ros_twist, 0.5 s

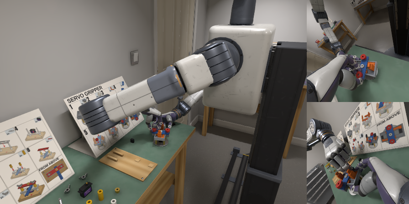R 367 -38 52, -36 90 -26, 93 37 -1, 47, tips 15 15 125, 24 77 125, 6 77 125, -10 43 56, -22 42 51. L 381 18 77, 0 1 -100, 47 88 1, 15, tips 16 -32 124, 24 -62 125, 5 -62 125, -10 -40 61, -21 -39 54. Base. Camera -71 757 596, 48 -78 -39, -86 -52 -1

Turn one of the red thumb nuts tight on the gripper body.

right_twist: {linear: {x: 0.000, y: 0.000, z: 0.000}, angular: {x: 0.00, y: 0.00, z: 0.00}}
right_gripper: {position: 0.032}
right_thumb: {thumb_x: 0.000, thumb_y: 0.000, thumb_z: 0.000}
right_index: {index_x: 0.000, index_y: 0.002, index_z: 0.000}
right_middle: {middle_x: 0.000, middle_y: 0.000, middle_z: 0.000}
right_ring: {ring_x: 0.000, ring_y: 0.000, ring_z: 0.000}
right_little: {little_x: 0.000, little_y: 0.000, little_z: 0.000}
left_twist: {linear: {x: -0.001, y: 0.000, z: 0.000}, angular: {x: 0.00, y: 0.00, z: -1.88}}
left_gripper: {position: 0.000}
left_thumb: {thumb_x: -0.001, thumb_y: 0.000, thumb_z: 0.002}
left_index: {index_x: 0.000, index_y: 0.000, index_z: 0.000}
left_middle: {middle_x: 0.000, middle_y: 0.000, middle_z: 0.000}
left_ring: {ring_x: 0.000, ring_y: -0.002, ring_z: -0.005}
left_little: {little_x: -0.001, little_y: -0.003, little_z: -0.004}
cmd_vel: {linear: {x: 0.000, y: 0.000}, angular: {z: 0.000}}
